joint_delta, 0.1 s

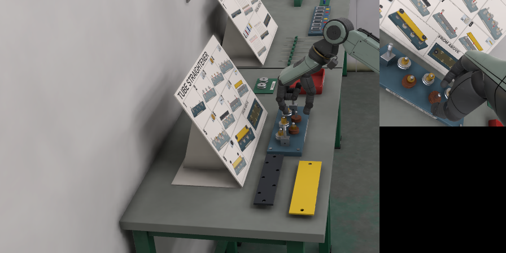R joints 15 -3 120 15 -83 -22, 522 -45 909, 0 0 -100, 99 17 0, 24, tips 19 26 149, 20 86 150, 8 52 89, -13 49 80. Torso joints 713. Base. Camera 36 1573 1749, 41 -79 -46, -91 -41 -11

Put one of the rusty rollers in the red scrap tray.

R500491481500529493499t500503500i500497500r500500500 B500500500
